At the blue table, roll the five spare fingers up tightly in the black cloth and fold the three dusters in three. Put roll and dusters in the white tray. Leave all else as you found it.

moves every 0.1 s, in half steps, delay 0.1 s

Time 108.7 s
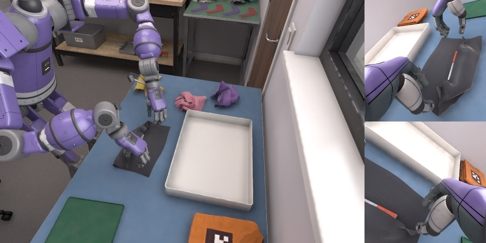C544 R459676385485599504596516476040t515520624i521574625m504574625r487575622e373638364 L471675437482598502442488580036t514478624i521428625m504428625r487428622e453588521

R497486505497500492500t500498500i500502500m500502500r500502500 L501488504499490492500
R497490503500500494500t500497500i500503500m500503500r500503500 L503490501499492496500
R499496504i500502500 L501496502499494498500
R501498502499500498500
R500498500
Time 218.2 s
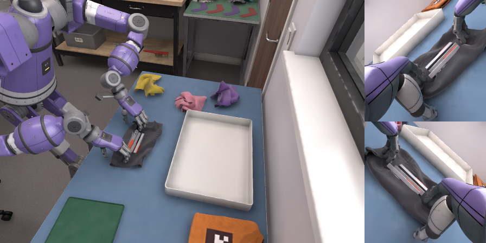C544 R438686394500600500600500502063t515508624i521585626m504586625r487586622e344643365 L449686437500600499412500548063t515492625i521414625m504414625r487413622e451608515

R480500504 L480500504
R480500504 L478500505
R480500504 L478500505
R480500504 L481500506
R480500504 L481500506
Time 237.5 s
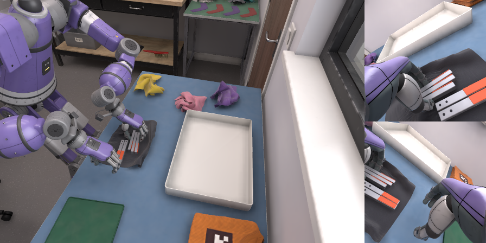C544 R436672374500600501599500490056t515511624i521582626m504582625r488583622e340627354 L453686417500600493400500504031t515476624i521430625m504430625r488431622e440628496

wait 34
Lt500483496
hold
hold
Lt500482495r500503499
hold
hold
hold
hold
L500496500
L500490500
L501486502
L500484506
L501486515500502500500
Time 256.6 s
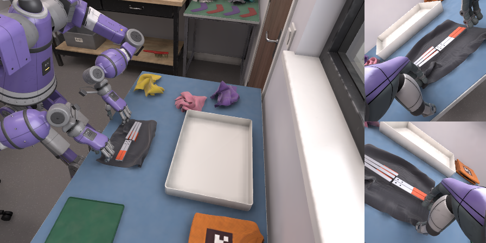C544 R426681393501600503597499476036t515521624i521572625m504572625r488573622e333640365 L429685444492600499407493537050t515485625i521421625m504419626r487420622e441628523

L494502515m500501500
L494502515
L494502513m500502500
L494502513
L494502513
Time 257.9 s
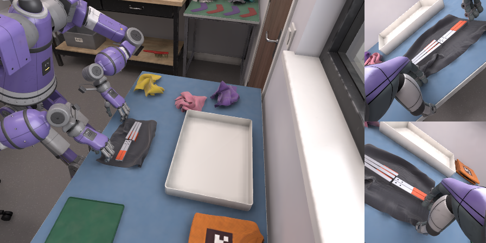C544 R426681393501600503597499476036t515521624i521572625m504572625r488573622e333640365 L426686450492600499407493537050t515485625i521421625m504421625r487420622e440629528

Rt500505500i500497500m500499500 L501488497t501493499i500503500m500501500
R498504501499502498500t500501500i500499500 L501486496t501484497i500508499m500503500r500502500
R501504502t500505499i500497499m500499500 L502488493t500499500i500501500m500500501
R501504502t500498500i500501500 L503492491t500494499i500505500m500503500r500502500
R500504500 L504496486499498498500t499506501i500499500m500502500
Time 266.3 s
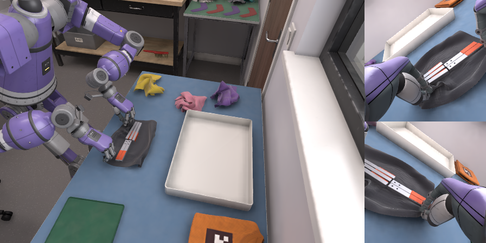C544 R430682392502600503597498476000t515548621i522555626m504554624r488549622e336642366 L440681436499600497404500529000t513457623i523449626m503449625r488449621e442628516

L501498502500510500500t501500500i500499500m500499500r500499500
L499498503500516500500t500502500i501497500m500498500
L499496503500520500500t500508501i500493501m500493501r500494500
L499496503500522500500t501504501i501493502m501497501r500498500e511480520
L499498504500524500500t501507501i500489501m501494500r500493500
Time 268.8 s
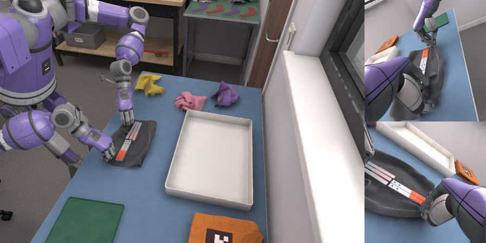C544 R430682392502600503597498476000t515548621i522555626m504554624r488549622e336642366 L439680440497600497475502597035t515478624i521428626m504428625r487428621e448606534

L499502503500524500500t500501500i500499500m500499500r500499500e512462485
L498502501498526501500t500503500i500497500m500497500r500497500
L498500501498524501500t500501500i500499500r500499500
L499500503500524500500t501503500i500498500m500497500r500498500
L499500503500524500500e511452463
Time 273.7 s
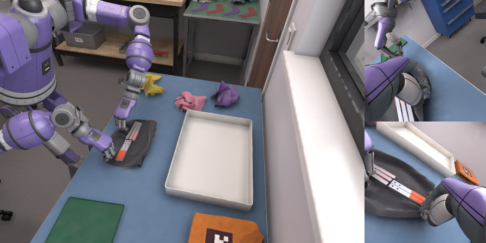C544 R430682392502600502597498476000t515548621i522555626m504554624r488549622e337642366 L437687436495600498540504592000t517452618i521443624m504444623r488444619e452601521

L496506493t503479489i499520491m501507497
L496504495i499521491m501507497
hold
L497506499t502479488m501507497
hold
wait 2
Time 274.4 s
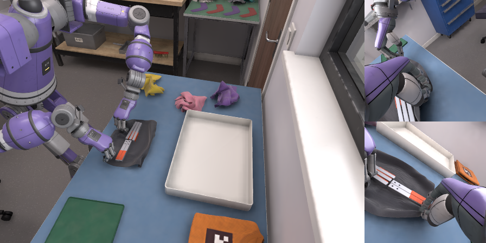C544 R430682392502600503597498476000t515548621i522555626m504554624r488549622e336642366 L437687435495600498540504592000t518452619i523442625m505446623r488445619e452601520

L496504499
L496502499
Lt501478488i497522491
L498500501
Lm500507497
Lt502477487i497523489m500508496
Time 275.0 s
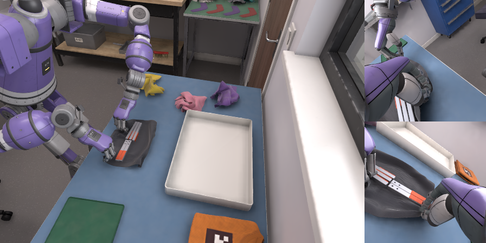C544 R430682392502600503597498476000t515548621i522555626m504554624r488549622e336642366 L437687436496600498540503592000t518452619i522442626m504446624r488445619e452600520

hold
Lt502476487i497524489
hold
hold
Lm501508496
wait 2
R500498500 L500498500t502476486
R502498499 L501494504m500509496
R504498499 L502490506
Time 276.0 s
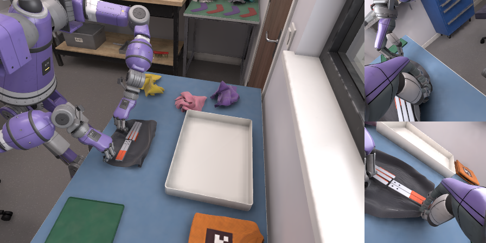C544 R430681392502600503597498476000t515548621i522555626m504554624r488549622e337642366 L437686436495600498540503592000t518451620i522441626m505446624r488445619e452600520

R502498499 L504488507
R502496499 L505484509i497526489
R504496499 L505482509
R504496499 L505484509i497526488
R504498499 L505484509t502475485i497526488m500509495
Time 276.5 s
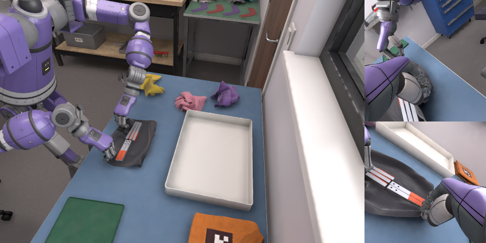C544 R431681391502600503597498476000t515548621i522555626m504554624r488549622e337642366 L438683438496600498540503592000t518451620i522441626m504447624r488445619e452598523

R504496499 L505484509
L505484509
R504496501 L503486508
L502490506
L501494504
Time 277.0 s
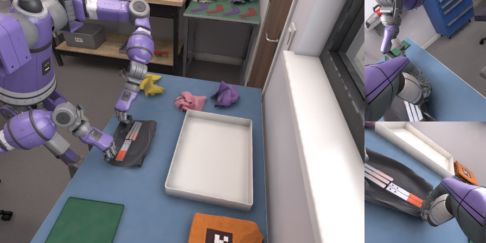C544 R432680391502600503597498476000t515548621i522555626m504554624r488549622e339642366 L439679440496600498540503592000t518451620i522441626m503449623r488445619e452596526

hold
hold
R502500499 L503498501
R502498499501500502500 L504496501
R504498499501500504500 L508494499
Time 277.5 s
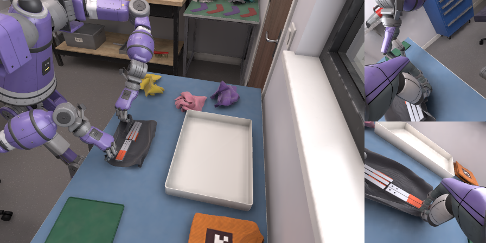C544 R433680391502600503597499476000t515548621i522555626m504554624r488549622e339642366 L439678441495600498540503592000t518451620i522441626m503449623r488445619e452595527

R508498497502500506500 L512492498
R509498497502500506500 L514490497
R509498497503500508500 L514490497
R509500497501500508500 L514492497e501496497
R509500497501500508500 L516494499e500498500
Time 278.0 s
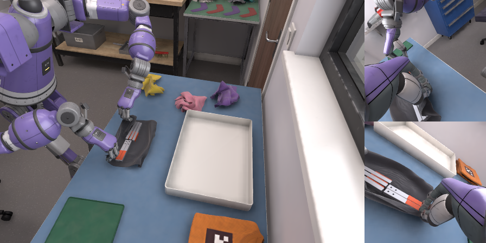C544 R434679391496600504597505476000t515548621i522555626m504554624r488549622e343642365 L443675440495600498540503592000t518451620i522441626m503449623r488445619e452595527

R509500497503500508500 L518498498e501500496
R509498497503500508500 L518500496
R509500497503500508500 L516500497
R509500497502500506500 L516500497
R510500499500500506500 L518500496
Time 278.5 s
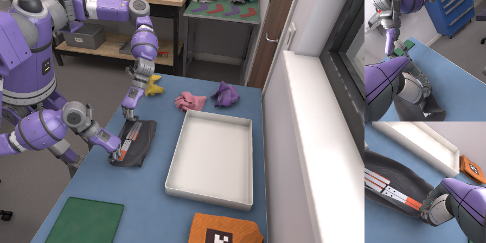C544 R437679390489599506596512476000t515548621i522555626m504554624r488549622e349643365 L447675439495600498540503592000t518451620i522441626m503449623r488445619e452595527

R510502499501500508500 L516500497
R509502497503500508500 L516500497
R509500497503500508500 L516500497
R508500497501500508500 L516500497
R508502499501500508500 L514502497
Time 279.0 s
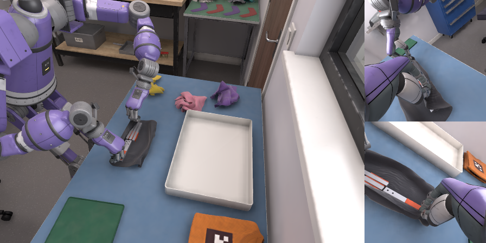C544 R439679389483598508595519476000t515548621i522556626m504554624r488549622e354643366 L451675438495600498540503592000t518451620i522441626m503449623r488445619e452597526

R508504499503500508500 L514504497
R508502497503500508500 L512504498
R508502497501500508500 L512506498
R508502497503500508500 L512508498
R508504497503500508500 L512508498
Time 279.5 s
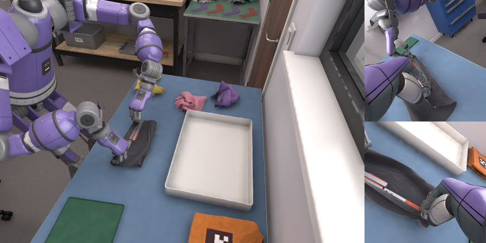C544 R441680389475597509594526476000t515548621i522556626m504554624r488549622e360644366 L455676437495600498540503592000t518451620i522441626m503449623r488445619e452599524

R508504497500500506500 L512508498
R508506499501500508500 L512508498i497527488
R508504499503500508500 L510510499
R508504497503500508500 L508510497
R508504497503500508500 L508510497t502475485
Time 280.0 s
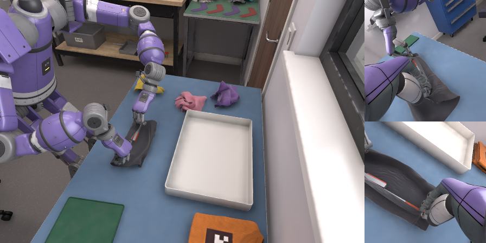C544 R442681389469594511592533477000t515548621i522556626m504554624r488549622e365644367 L458678437495600498540503592000t518451620i523441627m503449623r488445619e452601523

R508506497501500508500 L509510497
R508506497500500506500 L510512499
R508504497502500506500 L506512500
R506504498502500506500 L504512501
R504504499 L504508499
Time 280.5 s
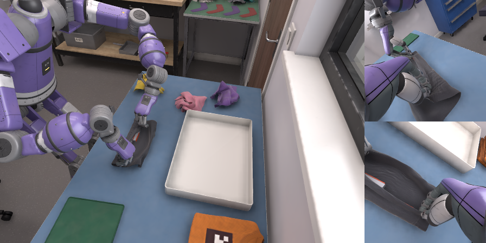C544 R444682388463592513589539477000t515548621i522556626m504554624r488549622e369644368 L460681436495600498540503592000t518451620i523441627m503449623r488445619e451604521

R502502499501500502500 L502504499
hold
R502500499
hold
hold
L502502499
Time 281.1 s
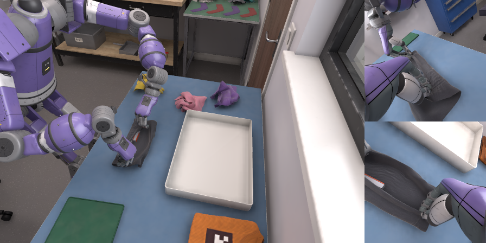C544 R445683388462591513589541478000t515548621i522556626m504554624r488549622e371644369 L460682436495600498540503592000t518451620i523441627m503449623r488445619e451605521

R502500499
R506502498 L504502499
R508502497 L506502498
R510502499 L508504497e501498491
R510502499 L508504497
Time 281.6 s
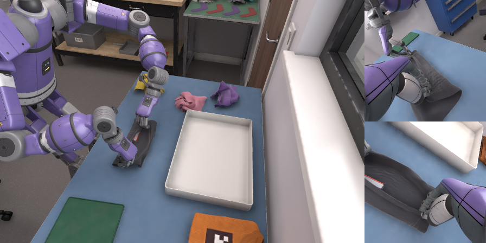C544 R446683388462591513589541478000t515548621i522556626m504554624r488549622e371644369 L461682436495600498540503592000t518451620i523441627m503449623r488445619e451605520

R509502497 L508504499
R508502497 L506504500
R506502498
R504502499 L502504499
hold
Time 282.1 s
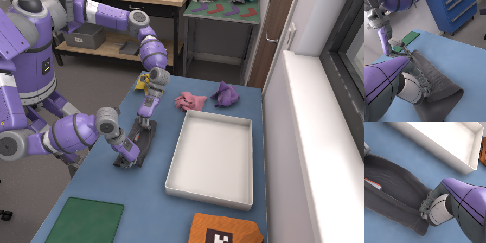C544 R448683387462591513589541478000t515548621i522555626m504554624r488549622e373643370 L463683436495600498540504592000t518451620i523441627m503449623r488445619e451605519

R502500499
hold
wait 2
Lt502475486
Rt503517491i498485493m501495497r499504500 L501502502t500486493i497518492m501501499r499497501
R502500499t501497500i499499498m500504500r500508500 Lt498507501i498502497m500491501r499490502
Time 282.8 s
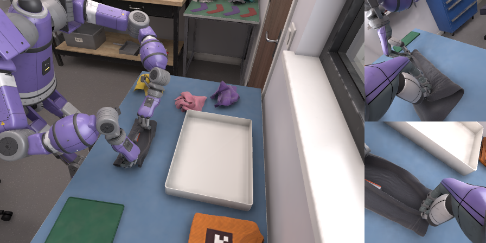C544 R448683387462591513589540478000t515548621i522556626m504554624r488549622e373643370 L463683435495600498540504592000t518450620i523441627m503449623r488445619e451606519

Rt500482503i499508500m500511501r500512500 Lt497523504i499491499m500488501r500491502
Rt500478504i498509500m500511501r501508499 L501502502t497528505i499490499m501483502r500489501
Rt500480503i499508500m500508501r500509500 Lt498522503i499489500m501484502
Rt500493501i500504500m500503500 Lt500508501m501493501
Ri500501500 Lt500501500i500499500m500499500
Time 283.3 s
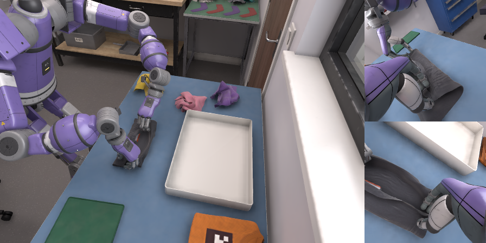C544 R449683387462591513589541478024t515527624i521566625m504566625r488564621e374643370 L463683436495600498540503592032t515477624i521430625m504429625r488431621e451606519

Rt500502500i500499500m500499500 Li501502500m500502500
Lt500499500
Li500501500
R502500499 L501500502
hold
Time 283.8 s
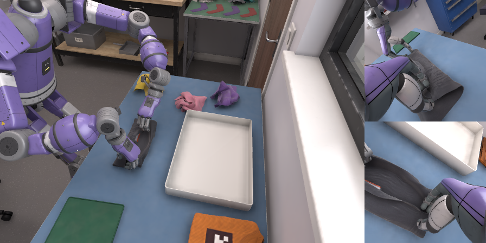C544 R449683387462591513589541478022t515528624i521565625m504565625r488566622e374643370 L463683436495600498540503592031t515476625i521431625m504430625r488430621e451606519

R503500501 L501500504
hold
R502500499
hold
hold
hold
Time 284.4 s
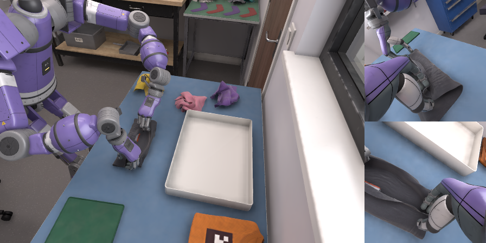C544 R449683387462591513589541478022t515528624i521565625m504565625r488566622e374643370 L463683436495600498540503592031t515476625i521430625m504431625r488430621e451606519

R506498500i500501500m500501500r500501500 L501494502i500499500m500499500r500499500
R514496497t500498500i500503500m500503500r500503500 L503486503t500502500i500498500m500498500r500497500
R520492496r500502500 L507478502m500498500
R519490494t500497500r500502500 L505476503t500502500i500498500m500498500
R513488496i500502500m500502500r500502500 L503478503500496500500t500502500i500498500m500498500r500499500
R506488498499498498500t500497500i500502500m500502500r500502500 L499482503500492500500t500502500i500498500m500498500r500498500
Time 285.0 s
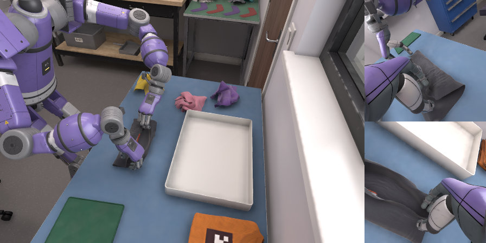C544 R453682386461591513589541478027t515526624i521568625m504568625r488568622e378642370 L464679437495600498540503592035t515478625i521428625m504428625r488427621e451604521

R504488499499498496500i500502500m500502500r500502500 L499484503502488499500
R501488497498500494500t500498500i500502500m500502500r500502500 L497486503503484501500t500502500i500498500m500498500r500498500
R501488496498500494500t500498500i500502500 L496488501503480501500e503472509
R501488497498500494500t500498500i500502500m500502500r500502500 L494490502502478499500t501502500r500499500e503466509
R501488497499498492500 L496490501502474499500m500499500
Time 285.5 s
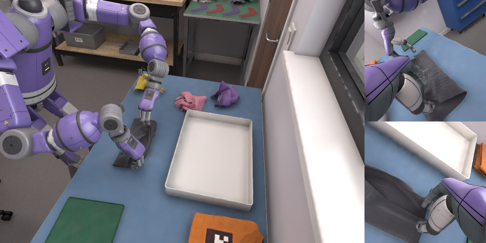C544 R454679386465593512590537478033t515523624i521571625m504571625r488572622e378642370 L463675438495600499528502596040t514480625i521425625m504425626r487425621e452598524

R499490498499498492500t500498500i500502500m500502500r500502500 L495492504500474500500i500499500r500499500
R499490498497500492500i500501500 L494492502500474500500t500501500
R499490498497500492500i500501500 L494492502502474499500t500501500i500499500m500499500r500499500
R497490499499500492500i500501500m500501500r500501500 L496494501502474499500t500501500i500499500r500499500
R497492499500500494500t500498500i500502500m500501500r500501500 L496496501502474499500t500502500i500499500m500498500r500498500e502460487
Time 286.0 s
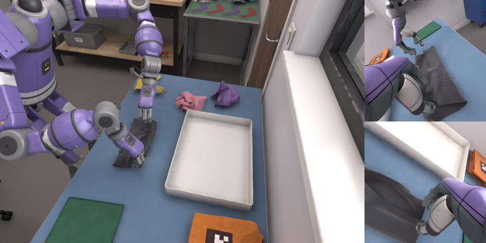C544 R454676385471595510593530478038t515520624i521573625m504573625r488574622e375641368 L462673438496600499504501600043t515482625i521424625m504424626r487424621e453588525

R499494498498498494500i500501500 L494496502502476499500i500499500m500499500r500499500e500472494
R499494498498498494500i500501500m500502500r500502500 L495498504501478502500i500499500m500499500r500499500
R497494499500500494500i500501500r500501500 L496496501501480502500i500499500r500499500e499502509
R497496499500500494500t500499500i500502500r500502500 L494498502500480500500t500501500i500498500m500499500
R497494499498500494500i500501500 L497496503500478500500r500499500
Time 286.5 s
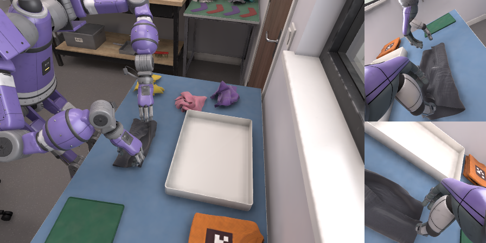C544 R454674385477597509595524479042t515519624i521575625m504575625r487576622e372642367 L461672439496600500483500599046t515484624i521423625m504423626r487422621e453582524

R498494501498500494500t500498500i500501500m500501500 L499496503500478500500t500502500m500498500r500498500
R496496501 L498498501500478500500
R496496499501500496500t501498500i500502500m500502500r500501500 L497498503500480500500i500499500
R496494499500500494500i500501500 L497496503498480501500t500501500
R496494499500500494500i500501500r500502500 L497496503498478501500t500501500i500498500m500499500r500499500
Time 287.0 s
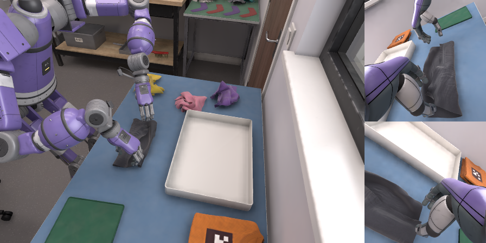C544 R453672384482598508596520478045t515517624i521577625m504577625r487577622e369642366 L460671440496600499465500593050t515485624i521421625m504421626r487420621e452588529

R494496500498500494500t500499500i500501500 L496498501500480500500t500501500i500499500
R494496500498500494500t500498500m500501500 L497500503500480500500t500502500i500499500m500499500r500499500
R494496500500502494500t500499500i500501500 L497498503500480500500i500499500r500499500
R494496502500500494500t500499500i500501500m500501500r500501500 L497498503500480500500m500499500r500499500
R492496501500500494500t500499500i500501500 L496498501500480500500i500499500r500499500
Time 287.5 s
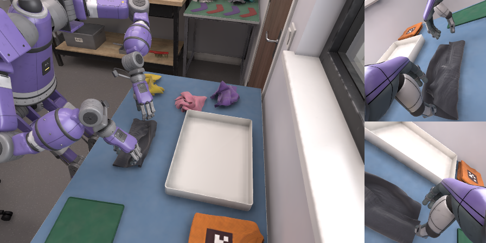C544 R452671384488599507597514478048t515515624i521578625m504579626r487579622e365642366 L459670440496600497447500585053t515487625i521419625m504420626r487419621e451594532

R492496501i500502500m500501500r500501500 L496500501501478502500t500501500i500499500m500498500r500499500
R492496501501500496500t500499500r500501500 L496498501500480500500i500499500r500499500
R492498501498500494500t500499500m500501500r500501500 L496498501498480501500t500501500i500499500r500498500
R490498501498500494500t500499500r500501500 L497500503498480501500i500499500r500499500
R492498501500500494500t500499500i500501500m500501500r500501500 L497500503500480500500t500501500i500499500m500499500r500499500
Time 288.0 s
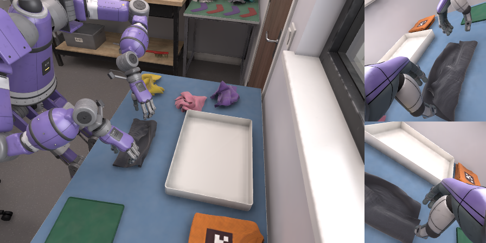C544 R450670385493600507597509478051t515514624i521580625m504580626r487580622e361642365 L458670441496600496432500573055t515488625i521418625m504418626r487417621e450598532

R492498501t500499500 L497500503500480500500i500499500
R490498501501502496500t500499500m501501500r500501500 L496500501501480502500t500502500i500499500m500499500r500499500
R489500504500502494500t500499500 L496500501499480503500i500499500e501504491
R491500503500500494500t500499500i500501500m500501500r500501500 L495498504498480501500i500499500m500499500r500499500
R490500501501500496500 L497498503500482500500
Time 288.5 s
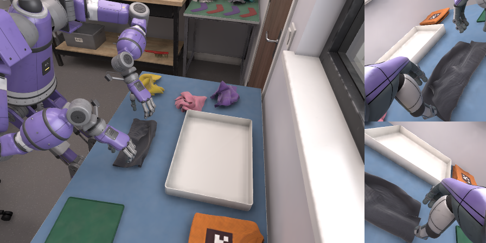C544 R448670385498600507597503477053t515513624i521581625m504581626r487581622e356642364 L458670441496600495419500559058t515490625i521417625m504417626r487416621e450601531

R492498501499500496500 L498500501500484500500
R494500500 L498500501500488500500
R496500501499500498500 L498502501500494500500
hold
L500500500
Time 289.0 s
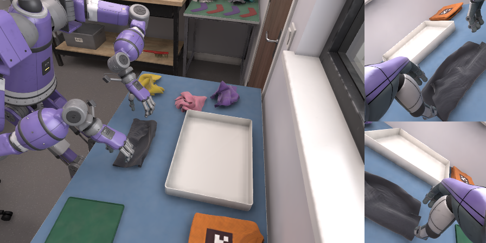C544 R446670385501600506597500477054t515512624i521582625m504582625r487582622e353642364 L457670442497600494412500548059t515490625i521416625m504416626r487416621e450602529

hold
hold
R499500503 L499500498500498500500i500499500r500499500
R498500507502502499500 L498500494498494501500t500501500m500499500
R497502511 L494502489497490499500i500499500
R499504515501500497500 L494504487497486499500t500502500i500498500m500498500r500498500
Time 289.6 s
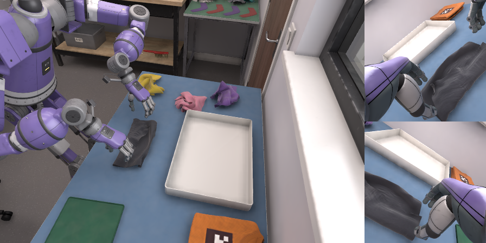C544 R446670386502600507597500477054t515512624i521582625m504582625r487582622e353642365 L457670441497600493411500546060t515491625i521416625m504416626r487415621e450603529

R497508518501500497500 L492506484497484499500
R496510520503500497500 L492510484497482499500
R497514522503500497500 L492514484497482499500m500499500
R496516520 L495514485497484499500t500501500i500499500m500499500r500499500
R497518518501500497500 L495516485497488499500e499514473
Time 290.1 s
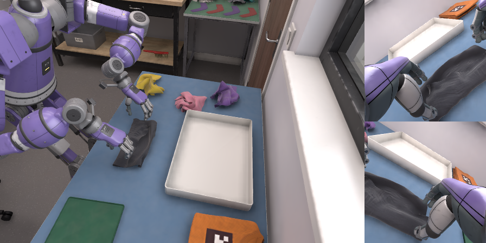C544 R445672391504600509597498476054t515512624i521582625m504582625r487582622e351645367 L455672437499600491406502533063t515492625i521414625m504414625r487413621e450608522

R498518513 L496520487497490499500
R497522511e494504506 L495522491499492498500
R497522511e494504506 L496522493499494498500t500501500
R499526509e492506509 L498524494
R500528506502502499500e492508509 L499528496500498500500
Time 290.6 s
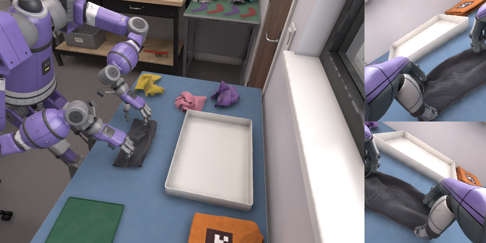C544 R444677395505599509597497476054t515512624i521582625m504582625r487582622e349647369 L454677434501599489403504524065t515493625i521413625m504413625r487413621e449612517

R499528504 L499528496
R499528504500500500500 L499528496
R501524502 L499524498
R500520500 L500520500
R500514500 L500514500
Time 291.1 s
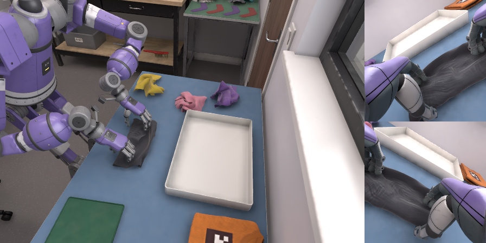C544 R444684396505599510597497476054t515512624i521582625m504582625r487582622e348649372 L454684433501599489403504523065t515494625i521413625m504413625r487413621e448617515

R500508500 L500508500
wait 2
Lm500499500
hold
Rt500503500i500497500m500497500r500497500 Lt500498500i500503500m500503500r500503500
R500502500t500505500i500495500m500495500r500495500 Lt500496500i500505500m500505500r500505500
Rt500505500i500495500r500495500 Li500505500m500505500r500505500
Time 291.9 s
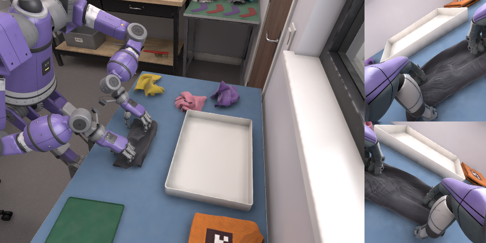C544 R444686396506599510597497476054t515513624i521581625m504581625r487581622e347649372 L453686433501599489403504523065t515493625i521414625m504413625r487413621e447618515

Rt500504500i500495500m500495500r500495500 Lt500496500i500505500m500505500r500505500
Rt500504500i500495500m500495500r500495500 Lt500496500i500505500m500505500r500505500
R498504501t500504500i500495500m500495500r500495500 Lt500496500i500505500m500505500r500505500
Rt500504500i500495500m500495500r500495500 Lt500496500i500505500m500505500r500505500
Rt500504500i500495500m500495500r500494500 Lt500496500i500505500m500505500r500505500
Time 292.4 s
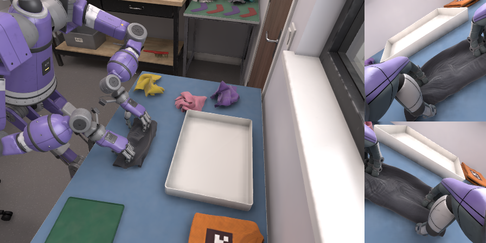C544 R445686396506599509597497476040t515520624i521573625m504576625r487573622e347649372 L454686433501599489403504523051t515487625i521422625m504421626r487421621e447618515

Rt500504500i500495500m500495500r500494500 Lt500496500i500505500m500505500r500505500
Rt500504500i500495500m500495500r500494500 Lt500495500i500505500m500505500r500505500
Rt500504500i500495500m500495500r500494500 Lt500495500i500505500m500505500r500505500
R498502501t500505500i500495500m500495500r500494499 Lt500495500i500505500m500506500r500505500
R498500501t500506500i500494500m500495500r500493499 L500498500t500494500i500506500m500506500r500505500
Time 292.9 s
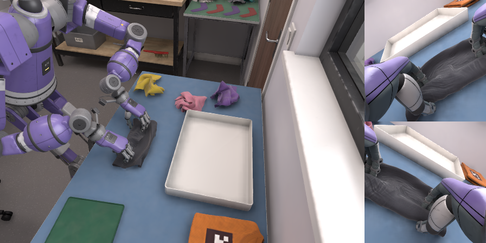C544 R445686396506599509597496476031t515523625i521566626m504571625r487566622e347649372 L454686433501599489403504523039t515483625i521429626m504429626r487429621e447618515

R500498500t500502500i500493500m500494500r500493499 L502494499t500494500i500506500m500506500r500505500
R502494499i500492499m500494500r501493499 L502490499t500497499i500507499m500506499r500505500
R502488499i500496499m500494500r501493499 L502488499i500508499m500507499r500505500
R502482499t499505499m500494500r501493499 L502484499i500508499m500507499r500505500
R502480499m500494500r500494499 L502482499t500496499i499508499m500506499r500505500e507484502
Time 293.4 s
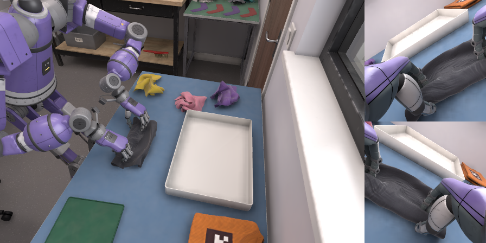C544 R444685396505599510597497476029t516519626i521562627m504563626r487559622e348649372 L454684433501599489403504523036t515485625i522434626m504436626r487436622e447617515

R504482499m500494500r500493499 L503482501i499508499m500507499r500506500
R504484501m500494499r500495500 L502482499t500495500i500508499m500507499r500506500
R503484501m500494500r500495500 L502484499t500495500i500503499m500507499r501506500
R502486499m500494500r500495500 L502486499t499494500m501507499r501507499
R502492499m500495500r500497500 L500490500m501507499r500507499
